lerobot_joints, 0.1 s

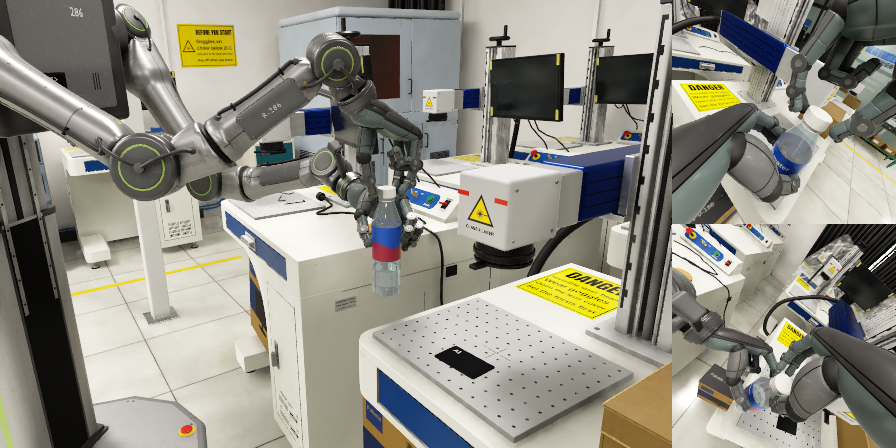R joints 53 0 73 22 -89 -22, 788 -38 1034, 0 -2 -100, 73 69 -1, 39, tips 18 27 148, 28 84 149, 7 85 149, -12 48 78, -26 46 71. L joints 33 -5 72 34 -46 32, 790 -37 936, 14 -85 -51, -98 -17 1, 46, tips 18 -22 148, 28 -85 149, 8 -87 149, -12 -51 67, -26 -50 61. Torso joints 824. Camera 907 -909 1236, -23 93 -29, 97 23 -3
{"right_j1.pos": 53.1, "right_j2.pos": 0.1, "right_j3.pos": 73.4, "right_j4.pos": 21.7, "right_j5.pos": -89.3, "right_j6.pos": -21.6, "right_grip.pos": 34, "right_thumb_x.pos": 17.9, "right_thumb_y.pos": 27.4, "right_thumb_z.pos": 148.1, "right_index_x.pos": 28.3, "right_index_y.pos": 84.0, "right_index_z.pos": 149.1, "right_middle_x.pos": 7.4, "right_middle_y.pos": 84.5, "right_middle_z.pos": 149.4, "right_ring_x.pos": -11.9, "right_ring_y.pos": 47.9, "right_ring_z.pos": 78.3, "right_little_x.pos": -25.8, "right_little_y.pos": 46.3, "right_little_z.pos": 70.5, "left_j1.pos": 32.5, "left_j2.pos": -5.5, "left_j3.pos": 71.8, "left_j4.pos": 33.5, "left_j5.pos": -45.8, "left_j6.pos": 31.7, "left_grip.pos": 40, "left_thumb_x.pos": 17.7, "left_thumb_y.pos": -21.7, "left_thumb_z.pos": 147.7, "left_index_x.pos": 28.4, "left_index_y.pos": -84.5, "left_index_z.pos": 148.9, "left_middle_x.pos": 7.5, "left_middle_y.pos": -86.6, "left_middle_z.pos": 148.8, "left_ring_x.pos": -11.8, "left_ring_y.pos": -50.9, "left_ring_z.pos": 67.0, "left_little_x.pos": -26.2, "left_little_y.pos": -49.5, "left_little_z.pos": 60.8, "t1.pos": 824.2}

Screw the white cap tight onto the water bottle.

{"right_j1.pos": 57.8, "right_j2.pos": 4.2, "right_j3.pos": 62.1, "right_j4.pos": 38.9, "right_j5.pos": -90.9, "right_j6.pos": -43.9, "right_grip.pos": 34, "right_thumb_x.pos": 17.9, "right_thumb_y.pos": 27.6, "right_thumb_z.pos": 148.1, "right_index_x.pos": 28.2, "right_index_y.pos": 84.6, "right_index_z.pos": 149.1, "right_middle_x.pos": 6.9, "right_middle_y.pos": 84.7, "right_middle_z.pos": 148.9, "right_ring_x.pos": -11.9, "right_ring_y.pos": 47.9, "right_ring_z.pos": 78.1, "right_little_x.pos": -25.6, "right_little_y.pos": 46.2, "right_little_z.pos": 70.5, "left_j1.pos": 32.5, "left_j2.pos": -5.5, "left_j3.pos": 71.9, "left_j4.pos": 33.5, "left_j5.pos": -45.9, "left_j6.pos": 31.8, "left_grip.pos": 27, "left_thumb_x.pos": 20.7, "left_thumb_y.pos": -53.7, "left_thumb_z.pos": 139.8, "left_index_x.pos": 26.0, "left_index_y.pos": -68.7, "left_index_z.pos": 145.3, "left_middle_x.pos": 6.9, "left_middle_y.pos": -70.9, "left_middle_z.pos": 143.1, "left_ring_x.pos": -12.0, "left_ring_y.pos": -50.8, "left_ring_z.pos": 67.0, "left_little_x.pos": -25.8, "left_little_y.pos": -49.5, "left_little_z.pos": 60.8, "t1.pos": 824.2}
